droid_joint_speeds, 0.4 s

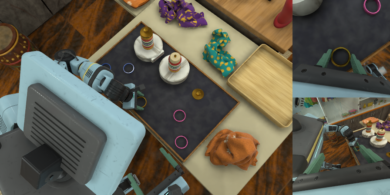R joints 77 33 0 139 -64 89 4, 304 -128 356, -3 92 -40, 100 2 -3, 110. L joints 74 46 -62 132 -131 86 37, 428 140 25, 33 -24 -91, -60 -80 -1, 59. Torso joints 384. Base. Camera 353 -151 1004, 11 29 -95, 80 -59 -9

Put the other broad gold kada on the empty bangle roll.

[0.00, 0.00, 0.00, 0.00, 0.00, 0.00, 0.00, 0.00, 0.09, -0.02, 0.06, 0.02, 0.11, 0.09, 0.01, 0.54, 0.000, 0.000, 0.000, 0.000]
